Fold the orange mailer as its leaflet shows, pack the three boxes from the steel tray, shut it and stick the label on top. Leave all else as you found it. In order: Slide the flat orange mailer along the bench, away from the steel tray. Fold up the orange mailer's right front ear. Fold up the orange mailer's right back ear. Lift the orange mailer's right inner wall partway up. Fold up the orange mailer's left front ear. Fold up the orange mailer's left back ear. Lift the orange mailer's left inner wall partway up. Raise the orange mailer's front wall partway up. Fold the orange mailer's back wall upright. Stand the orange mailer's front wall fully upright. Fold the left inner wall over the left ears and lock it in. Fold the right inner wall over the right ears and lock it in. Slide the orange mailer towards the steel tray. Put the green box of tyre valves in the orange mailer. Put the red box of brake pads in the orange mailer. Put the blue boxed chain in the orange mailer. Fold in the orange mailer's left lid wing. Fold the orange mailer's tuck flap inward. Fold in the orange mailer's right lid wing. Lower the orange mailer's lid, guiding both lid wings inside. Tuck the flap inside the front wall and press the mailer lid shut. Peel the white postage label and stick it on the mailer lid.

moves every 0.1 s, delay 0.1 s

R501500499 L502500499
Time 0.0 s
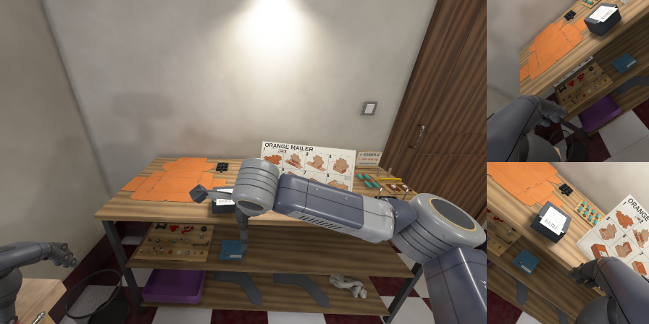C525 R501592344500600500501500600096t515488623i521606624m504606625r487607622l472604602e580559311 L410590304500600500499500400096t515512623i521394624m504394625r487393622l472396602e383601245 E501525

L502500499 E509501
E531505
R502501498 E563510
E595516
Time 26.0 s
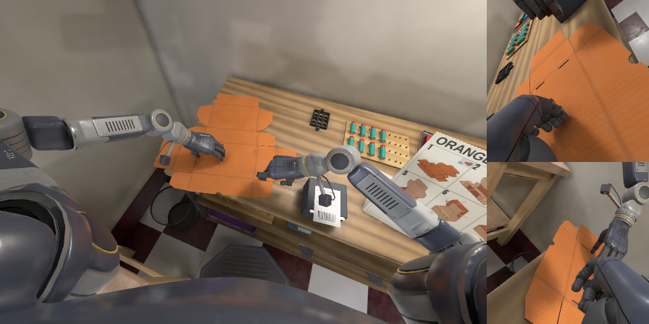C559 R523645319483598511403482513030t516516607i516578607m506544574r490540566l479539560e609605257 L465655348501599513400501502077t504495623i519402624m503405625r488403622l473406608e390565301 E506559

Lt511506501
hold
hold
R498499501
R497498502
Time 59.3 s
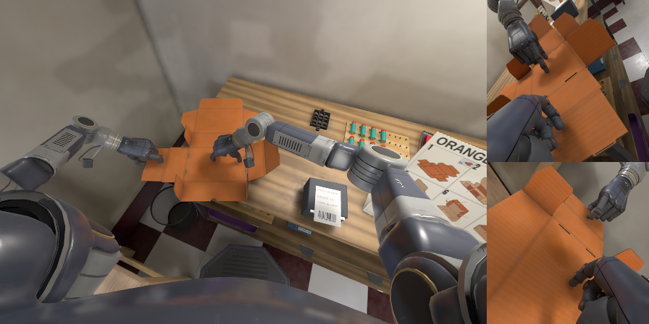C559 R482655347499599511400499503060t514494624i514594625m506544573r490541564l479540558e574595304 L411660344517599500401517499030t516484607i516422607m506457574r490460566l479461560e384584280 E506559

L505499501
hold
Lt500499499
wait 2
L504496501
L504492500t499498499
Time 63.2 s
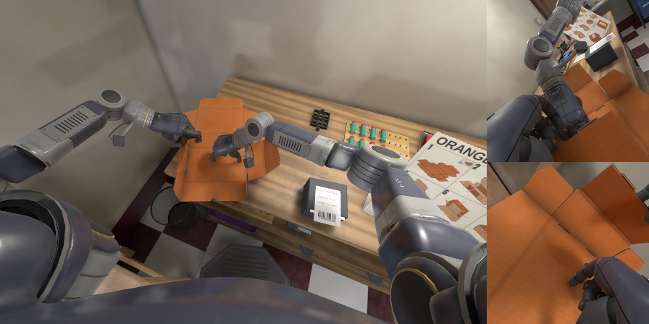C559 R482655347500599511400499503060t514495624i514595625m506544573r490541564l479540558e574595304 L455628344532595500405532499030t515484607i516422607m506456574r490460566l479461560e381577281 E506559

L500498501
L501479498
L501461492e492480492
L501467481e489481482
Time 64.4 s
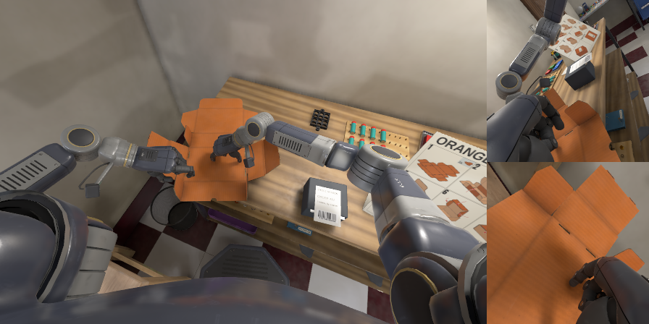C559 R482655347500599511400499503060t514495624i514595625m506544573r490541564l479540558e574595305 L454627310533595502406533497030t516484607i516422607m506457574r490460566l479461560e375574249 E506559

L498545486e507519488
L500547496e507521499
L502542503e507521507
L503520512e503512513
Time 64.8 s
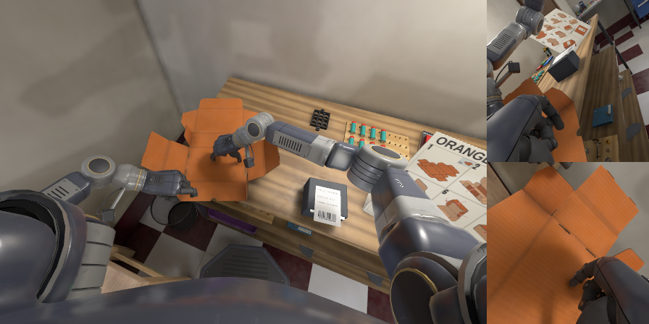C559 R482656347500599511400499503059t514495624i514595625m506544573r490541564l479540558e574596305 L454647304533594501406533497030t516484607i516422607m506457574r490460566l479461560e379583242 E506559

L502496518e498501516
L501484520e496495517
L501481522t498500500e496493518
L502482525t496500500e497494520
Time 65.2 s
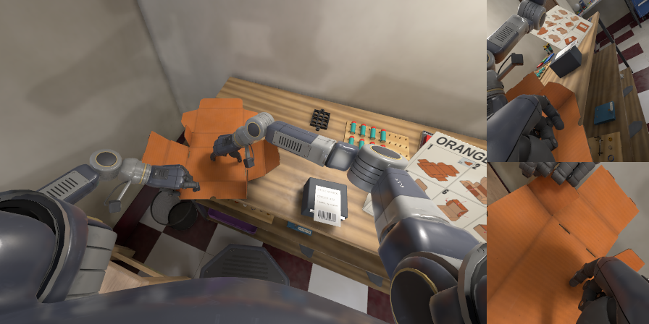C559 R482655347500599511400499503059t514495624i514595625m506544573r490541564l479540558e574595305 L454645311532595501405532497030t519484607i516422607m506457574r490460566l479461560e379585248 E506559

L502484528e499497523
L502488530t495500500e500498525
L502493531t494500500e501499526
L501498532t494500500e503501527
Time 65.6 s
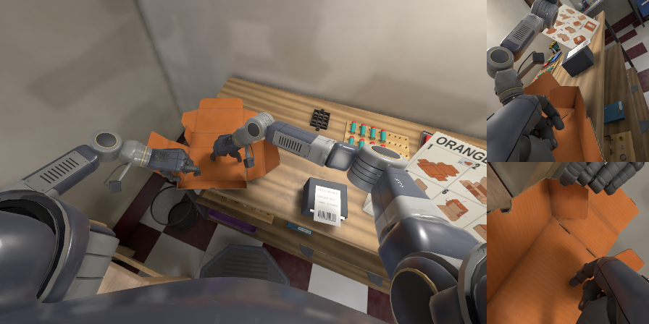C559 R482655347500599511400499503059t514495624i514595625m506544573r490541564l479540558e574595305 L455639321532595501405532496029t519484607i516422607m506457574r490460566l479461560e378583258 E506559

L501502532t494500500e505503526
L502506530t495501499e507505525
L502509527e508507522
L502507517e505505514
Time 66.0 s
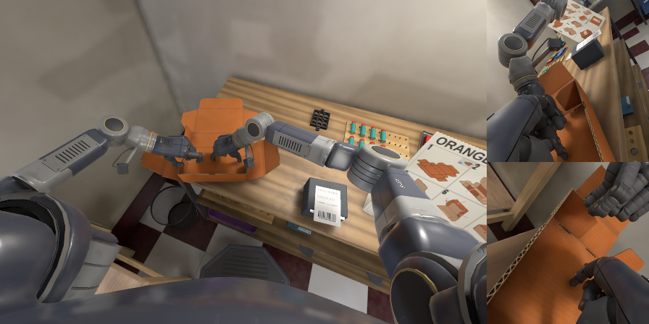C559 R482656347500599511400499503059t514495624i514595625m506544573r490541564l479540558e574595305 L455640333532595501405532497029t514483607i516422607m506457574r490460566l479461560e380584269 E506559

L501504507t498501500
Lt500501500
Lt500502500
L501500502t501502500
L500492504t502502500
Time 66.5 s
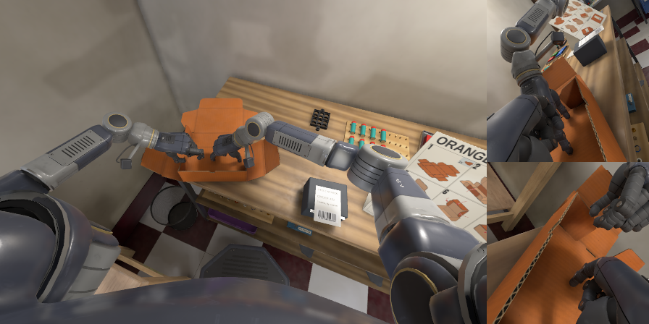C559 R482655347500599511400499503059t514495624i514595625m506544573r490541564l479540558e574595305 L455640336532595501405532497029t513483607i516422607m506457574r490460566l479461560e381584272 E506559

L500483509
L500484522502500500500t502501500
L499490535504500500500e507494525
L499497545505500501500t501500500e511496530
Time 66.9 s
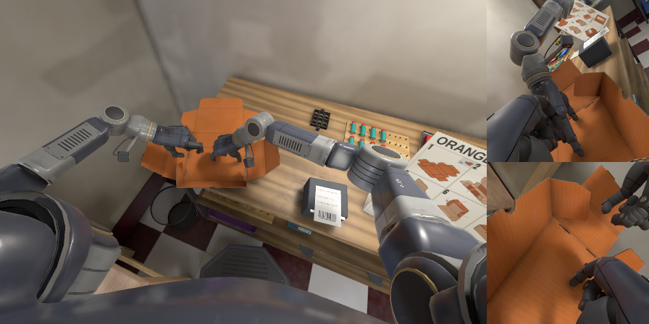C559 R482655347500599511400499503059t514495624i514595625m506544573r490541564l479540558e574595305 L455635341532595503405532497030t515485607i516422607m506457574r490460566l479461560e381582275 E506559

L498500551506500502500t501499500e516499534
L498501552507500502500e519500535
L498501552507499501500e520497534
L498502552507499501500
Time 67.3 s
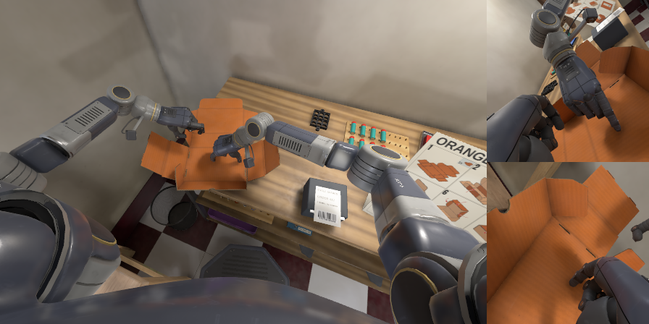C559 R482656347500599511400499503060t514495624i514595625m506544573r490541564l479540558e574595304 L454634362530595511405530500030t516484607i516422607m506457574r490460566l479461560e388582290 E506559

L498504550507500502500
L499514539505500502500
L500526526503499501500
L501537512502499501500e519514510
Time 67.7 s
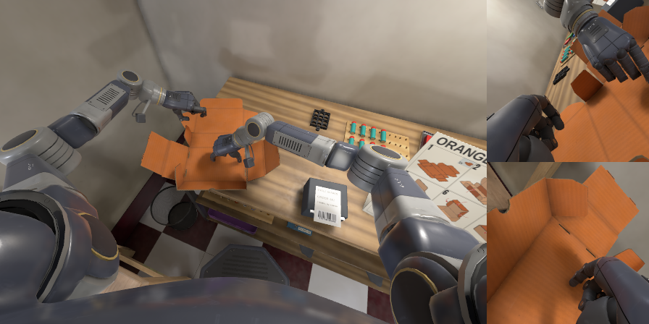C559 R482656346500599511400499503060t515495624i514595625m506544573r490541564l479540558e574595304 L453637383528594519404528503030t516484607i516422607m506457574r490460566l479461560e399582304 E506559

L502540500e512515502
L501520490501500499500
L501496484501500498500
L500483481500500497500
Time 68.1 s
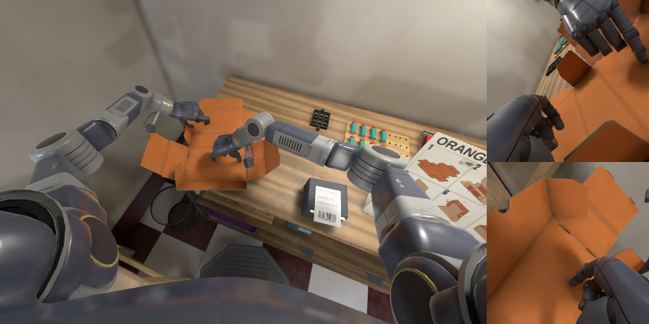C559 R482655346500599511400499503060t515495624i514595625m506544573r490541564l479540558e574595304 L454650383529594521404529503030t516484607i516422607m506457574r490460566l479461560e404588305 E506559

L501481480499501497500
L501482478
L502485475500500499500t504501500e479495478
L502489472502500499500t505501500
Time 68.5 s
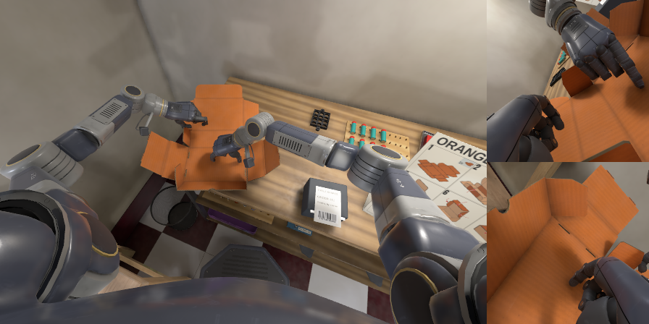C559 R482655346499599511400499503060t515495624i515595625m506544573r490541564l479540558e574595304 L454642375532592521405532504029t512483607i516422607m506457574r490460566l479461560e396587297 E506559

L502492470504500499500t506501500
L502498469506500500500t507501500
L502503469507499500500t507501500e485508463
L502508470506499499500t508501500e489509467
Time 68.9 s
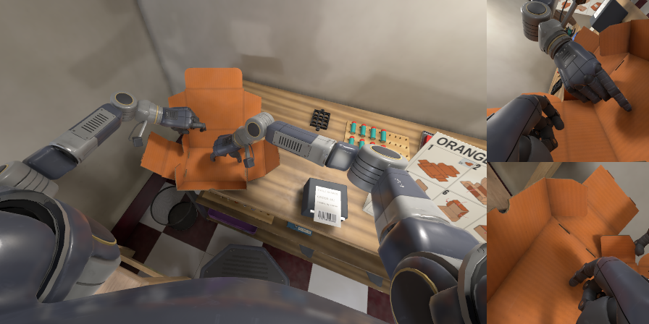C559 R482655346500599511400499503060t515495624i514595625m506544573r490541564l479540558e574595304 L455638364532591528405532507029t513483607i516422607m506457574r490460566l479461560e387588285 E506559

L502511474503500499500
L502509484
hold
Lt502501500
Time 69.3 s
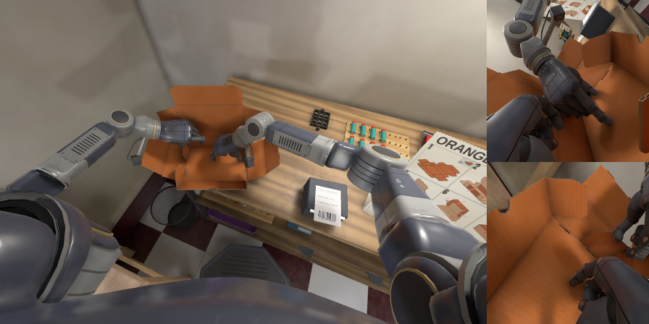C559 R482655347500599511400499503059t514495624i514595625m506544573r490541564l479540558e574595305 L455640354532588534405531508030t518484607i516422607m506457574r490460566l479461560e384590274 E506559

hold
R505514499 Lt501501500
R508497497 Lt500501500
R511478495e515490500
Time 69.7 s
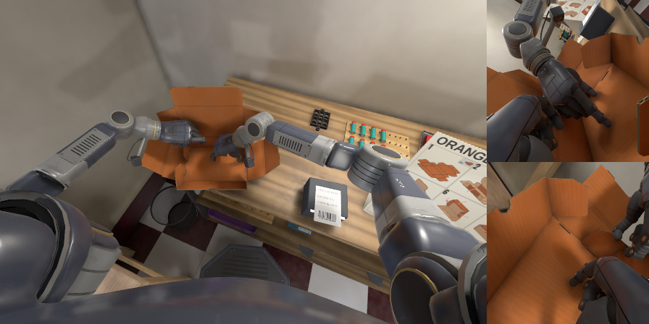C559 R483655346500599511400500503058t514497624i514597625m506544573r490541564l479540558e574595304 L456640354532589533405532508030t518484607i516422607m506457574r490460566l479461560e384590274 E506559

R513459493e521483500 Lt499501500
R517454490t501500500i500501500m500500502r500500502l500499501e523482499
R518458487e521484498 L500504499501500499500
R511475491r500499501 Lt499502500
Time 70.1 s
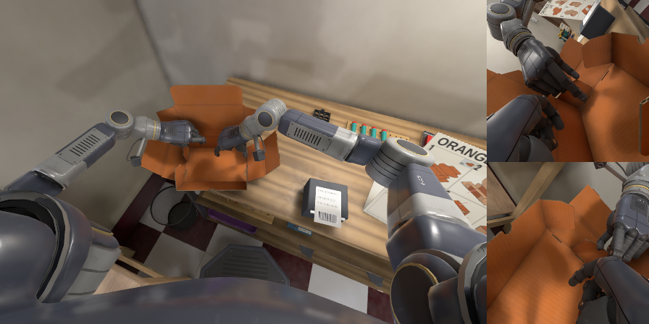C559 R489639342500599511400500503056t515498624i515595625m506544574r490541565l479539559e582589303 L455639353532589533405531508029t517483607i516422607m506457574r490460566l479461560e384590272 E506559

hold
R500500500
R500500500 L500500500500500500500
hold
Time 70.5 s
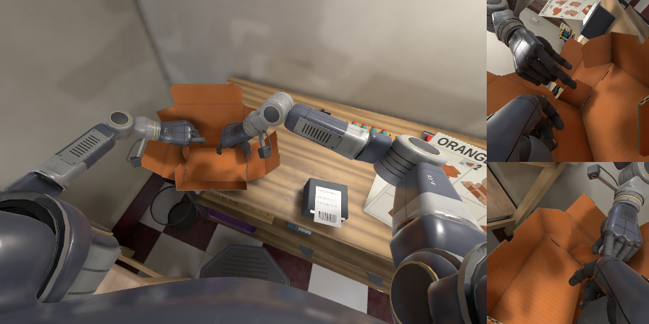C559 R491635341500599510400500503057t515498624i515596625m506544574r490540566l479539559e586587303 L455639353532589534405531508030t516484607i516422607m506457574r490460566l479461560e384590272 E506559

hold
hold
hold
R511485484501501495500
R522470468502502490500 Lt502500500
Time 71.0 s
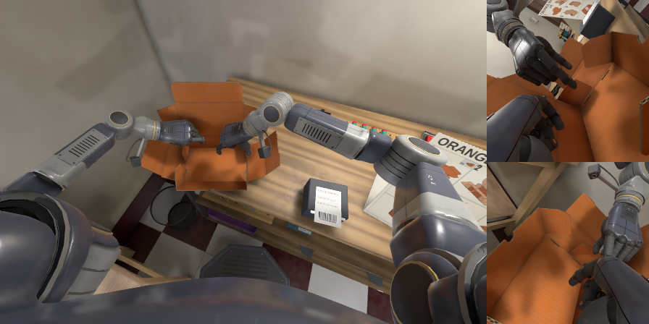C559 R491635341500599510400500503057t515498624i515596625m506544574r490540566l479539559e586587303 L455639353532589534405531508030t515485607i516422607m506457574r490460566l479461560e384590272 E506559

R525468460503502488500
R523473456503502486500e512468503
R521477456503502485500e506466506
R519480460502502485500
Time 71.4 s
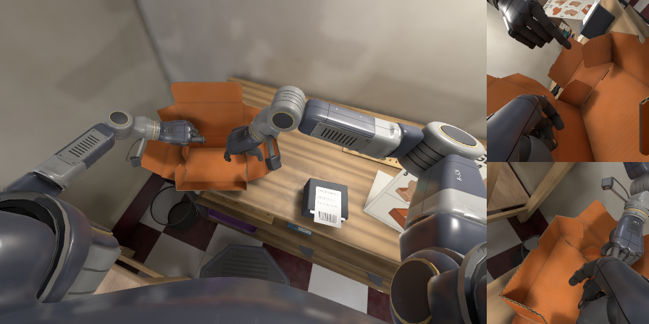C559 R501622325517597514402516506057t515498624i515596625m506544574r490540566l479539559e593575303 L455639353532588534405531508030t515484607i516422607m506457574r490460566l479461560e383590272 E506559

R512488475501502491500
R504496491 Lt503500499
hold
hold
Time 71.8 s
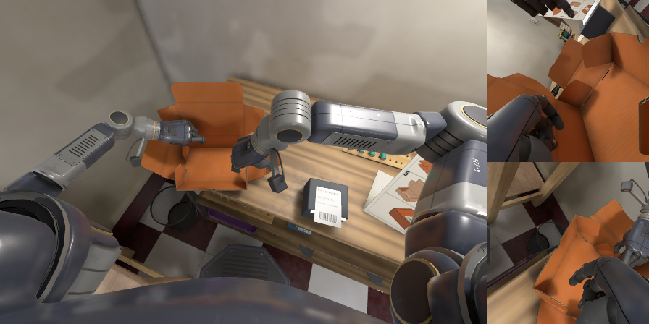C559 R507616315530594516405529509057t515498624i515596625m506544574r490540566l479539559e593567305 L455639353532588534405531508030t515484607i516422607m506457574r490460566l479461560e384590272 E506559

R500500499500500499500 Lt502501500
hold
Rt503501501i500502500 Lt501502500
Rt529518501i502515496m499501514r499501503l500500501
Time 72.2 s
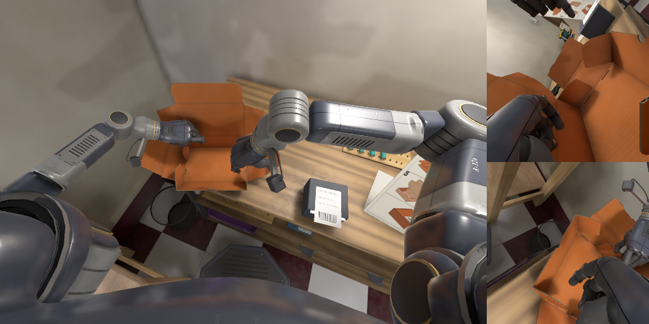C559 R506616315531594516405530509057t515498624i515596625m506544574r490540566l479539559e592567305 L455639353532588534405531508029t517483607i516422607m506457574r490460566l479461560e384590272 E506559

Rt553546489i505528489m498525543r498506530l500499511
Rt554571470i508536480m497576546r494545554l493519539
Rt524582454i509531478m499606513r494589539l484559540
Rt492566459i507519484m500587485r497594507l478578517
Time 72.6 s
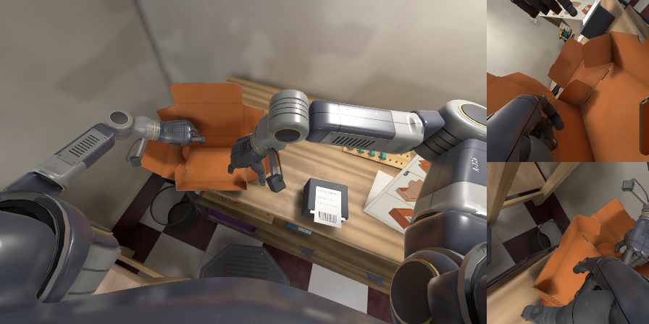C559 R506617315531594516405530509042t566536617i520622615m504566617r489545596l479538574e592567305 L455639353532588534405531508030t516484607i516422607m506457574r490460566l479461560e384590272 E506559

Rr495561483l485567489
Rt486514492m500506494l494528487
Rt494504498i499487508m500492506r498506494l500506495
Rt501498501i498463513m500467516r500487507l502493505 Lt501502500
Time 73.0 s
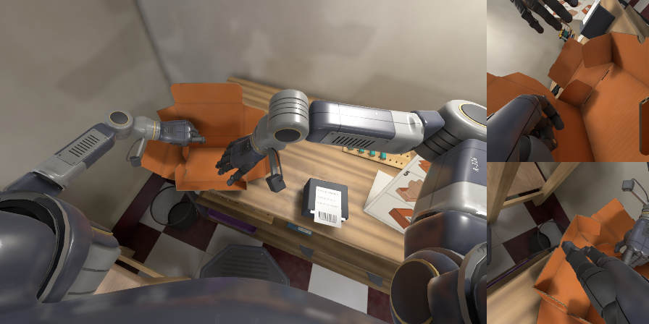C559 R506617315531594516405530509030t560601576i526641600m504652604r484638604l459618590e592567305 L455639353532588534405531508030t516484607i516422607m506457574r490460566l479461560e384590272 E506559

Rt502496503i497450508m501447511r502460511l506475509 Lt500502500
Rt503496504i498458499m501450501r503448505l508461504
Rt505496503i499474492m500464492r503458496l507461496 Lt500501500
Rt504498500m500484493r501478494l504476493
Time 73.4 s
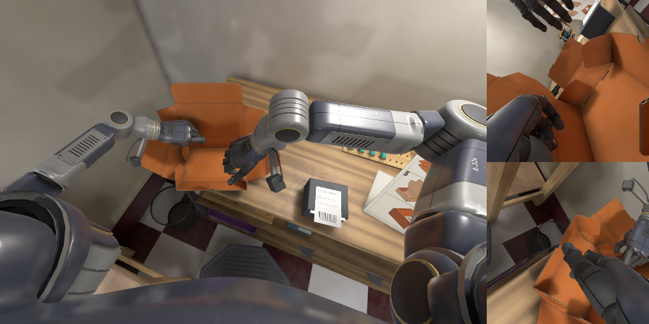C559 R506617315531594516405530509000t561599578i523592610m505600618r485603614l464594599e592567305 L455639353532588534405531508031t516485607i516422607m506457574r490460566l479461560e384590272 E506559

Rt502498500r501491497l501491496
Rr500495498l501496498
R504508497t500499501r500497498 Lt501500499
R512527492
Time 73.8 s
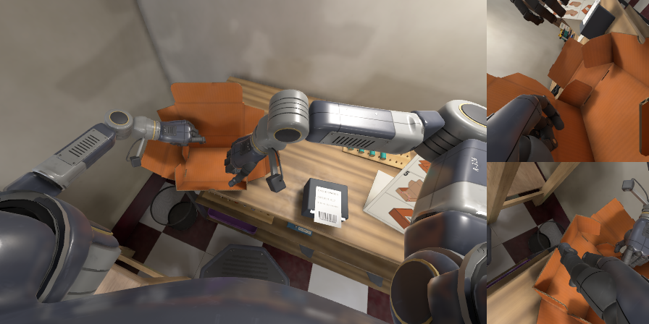C559 R506617315531594516405530509000t564596579i523581604m505584611r487580607l468570592e592567305 L455639353532589534405531508031t515485607i516422607m506457574r490460566l479461560e384590272 E506559

R517539492
R515539497e514518485 L501501499
R509530505499499501500
R504516514498500501500 Lt502501500
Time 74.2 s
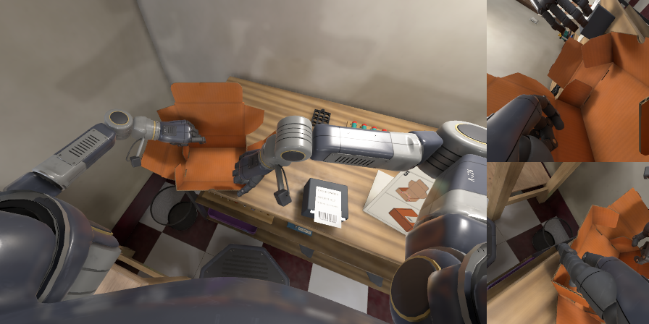C559 R512631313531594516405530509000t564596580i523580604m505584611r487578606l469568591e598574300 L455639353532589534405531508029t516484607i516422607m506457574r490460566l479461560e383590272 E506559

R501506520497500500500
R500502523497500500500
R500501523496500500500
R501503523496500500500
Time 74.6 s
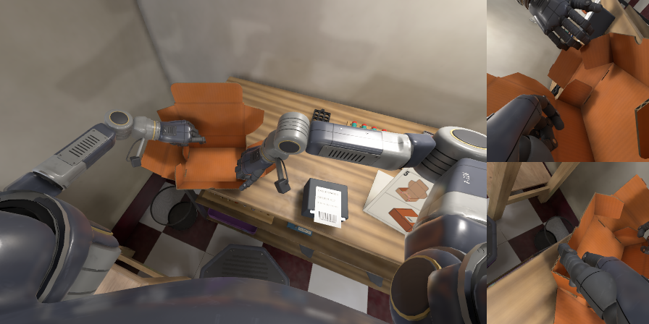C559 R513635321530594512405530507000t564596580i523580604m505583610r487578606l469568591e598576299 L455639353532588534405531508030t516484607i516422607m506457574r490460566l479461560e384590272 E506559

R501505523496500500500m500502501
R501507522495500499500e490501507
R501507520496500499500e490500507
R501508517497500499500m500503501e491501506
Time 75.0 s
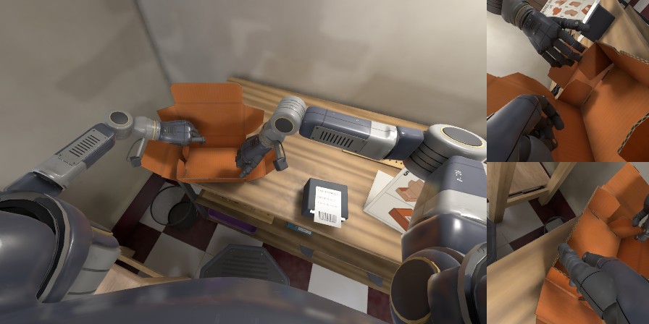C559 R513637331530595505405530505000t564596580i523580604m505583610r487578606l469568591e594577302 L455639353532589534405531508030t516484607i516422607m506457574r490460566l479461560e384590272 E506559

R501508514e491502505
R501508511498500499500m500503502
R501508510498500500500
R501508510498500500500i500500501 Lt501501500
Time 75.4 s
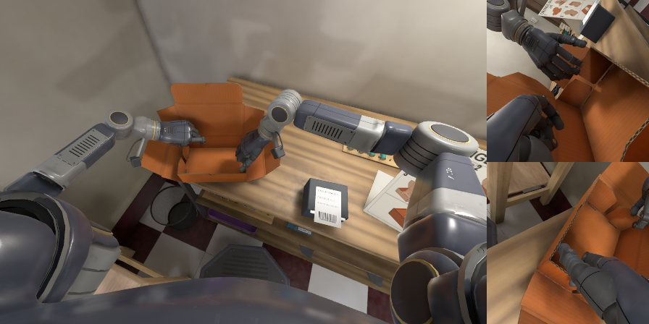C559 R513640337531595502405530504000t564596580i523580604m505585611r487578606l469568591e591578304 L455639353532589534405531508030t516484607i516422607m506457574r490460566l479461560e384590272 E506559

R501507508498500499500
Rm499500500
R501504500i499502502m500499499
hold
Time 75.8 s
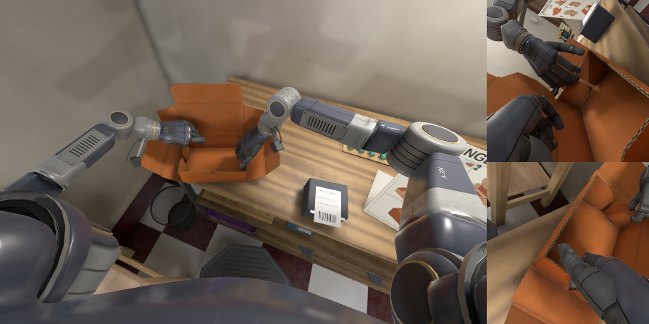C559 R512642341530596499405530503000t564596580i523579604m505586612r487577605l469568591e588579305 L455639353532588534405531508030t516484607i516422607m506457574r490460566l479461560e384590272 E506559

Ri500503502m500499499r499502501
hold
L500493497
L498481494
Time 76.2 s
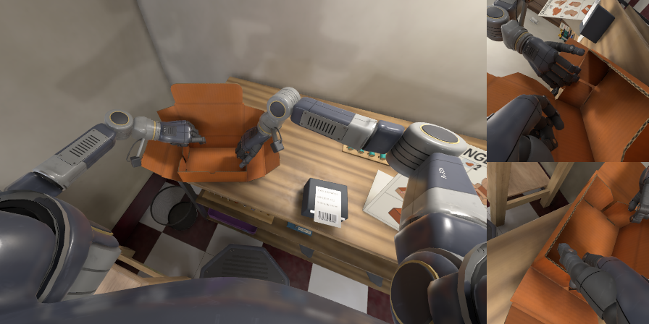C559 R512642341529596500404529503000t564596580i523579605m505584611r487577605l469568591e588579305 L455639353532588534405531508030t516484607i516422607m506457574r490460566l479461560e384590272 E506559

Ri500503502r499503501 L489470488500501500500t499500500e490485488
L479466479500502499500e487482479
Rr499503502 L473464475500502499500e487482473
Ri501502501 L472464474499503499500e490484473
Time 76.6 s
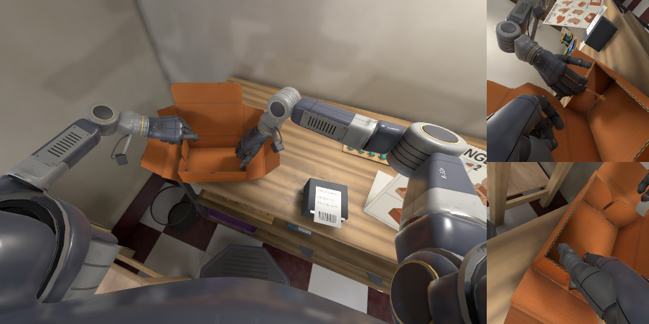C559 R512642341529596500404529503000t564596580i523580605m505584611r487578605l469568591e589579304 L450628347533588534406531509030t516484607i516422607m506457574r490460566l479461560e380584266 E506559

L480474481e494488482
Le498495494
L500498499
hold
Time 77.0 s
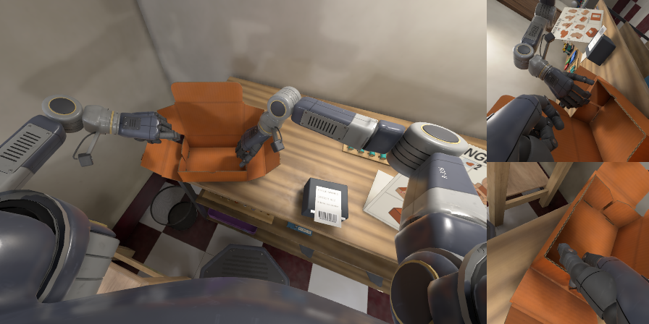C559 R512642342529596500404529503000t564596580i523581605m505584611r487579606l469568591e589579305 L442617340534588532406532511030t516484607i516422607m506457574r490460566l479461560e377579258 E506559

L501500500
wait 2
Ri501501500
L502499499
hold
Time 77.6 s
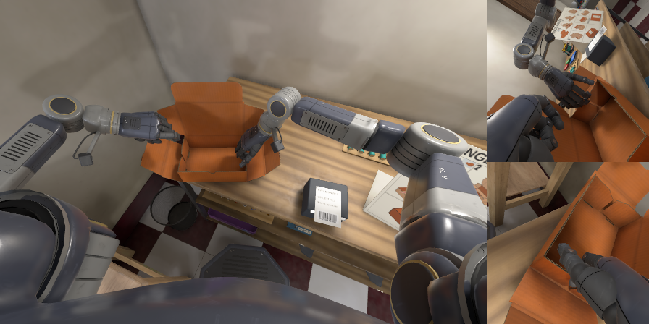C559 R512642341529596500404529503000t564596580i523581605m505584611r487578606l469568591e589579305 L442618340534588532406532512030t516484607i516422607m506457574r490460566l479461560e377579258 E506559

hold
Ri500501501
Lt500500502i500499504m500500502
Lt502506510i500492512m500498515r500501505l500501502
Rr499501501 Lt502515516i502481517m498481539r499495531l502504516
Lt500523514i503476512m498457547r496465553l498486541
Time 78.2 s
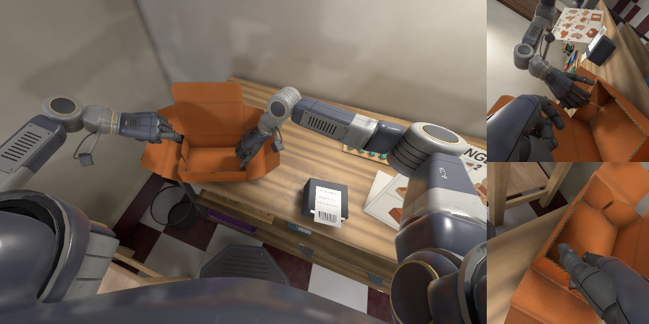C559 R512642341529596500404529503000t564596580i523580605m505584611r487578606l469568591e589579305 L442617340534588532406532511032t516485610i516420613m506457578r490460567l479461560e377579258 E506559

Lt498521507i505485506m498447535r497436548l493451545
Lt500513501m500459514r496445527l492437527
Lt499506499i502497500m500477501r501464504l495453506
Ri500502502r499502501 Lm500487499r501486498l499475493
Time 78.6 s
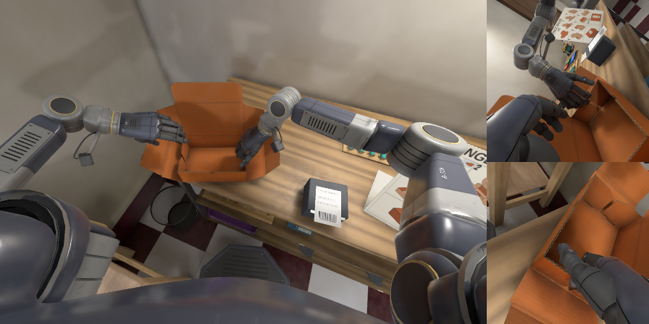C559 R512642341529596500404529503000t564596580i523580605m505584611r487578606l469568591e589579305 L442617340534588532406532512093t516510624i520397625m504407626r486408624l473422609e377579258 E506559

Ll500490495
Lr501496499l500493496
Ll500498499e496486502
Le494474505
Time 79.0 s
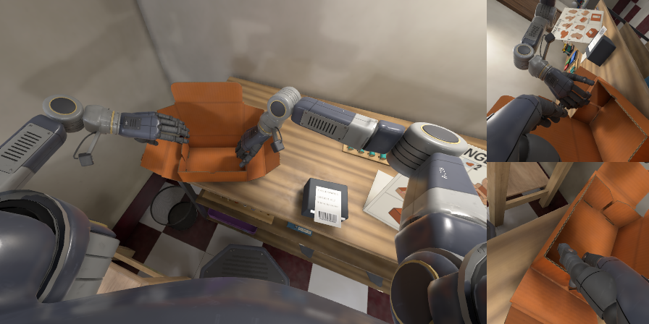C559 R512642341529596500404529503000t564596580i523580605m505584611r487578606l469568591e589579305 L442617340534588532406532512096t516512623i521395625m504394625r487394622l472397603e377579258 E506559

Le494469505
Le496471507
Le497474505
hold
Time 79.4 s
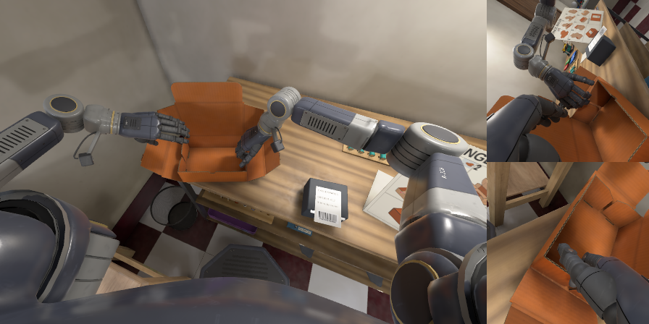C559 R512642341529596500404529503000t564596580i523580605m505584611r487578606l469568591e589579305 L442617340534588532406532512096t516512623i521395625m504394625r487393622l472397603e374567260 E506559

Ri501501500
Rr499503501
hold
hold
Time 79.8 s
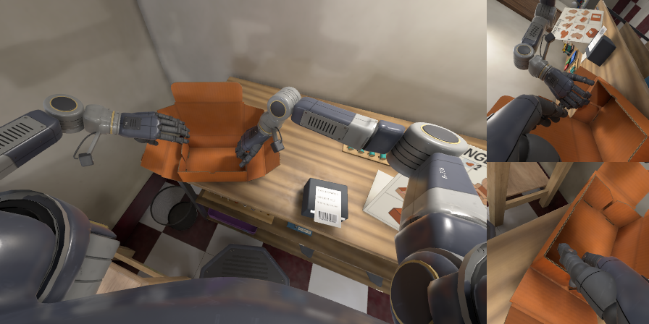C559 R512642341529596500404529503000t564596580i523580605m505584611r487578606l469568591e589579305 L442617340534588532406532511096t516512623i521395625m504394625r487393622l472397603e374564260 E506559

hold
L478501505500501499500t499492501i500509501m500509500r500508500l500504503e501515496
L456502510500501497500t499489501i500512501m500512500r500512500l500507504e503528495
L447503511500501496500t500487501i500513500m500512500r500511500e504526500
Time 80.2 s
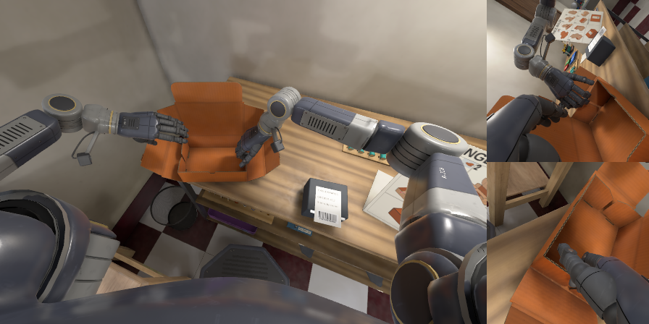C559 R512642341529596500404529503000t564596580i523580605m505584611r487579606l469568591e588579305 L439618341535588532406533512096t515511623i521397625m504395625r487395622l472398603e374566260 E506559

L447504510500501497500t500488500i500510499m500512500r500511500l500506503e505521507
Ri500502501r500502501 L449504511500501498500t500488500i500510500m500512500r500511500l500510503
Rr500501501 L451505510500501498500t500494500i500503500m500502500
L461514508500502497500t501481499i500510500m500505500r500506500l500508501
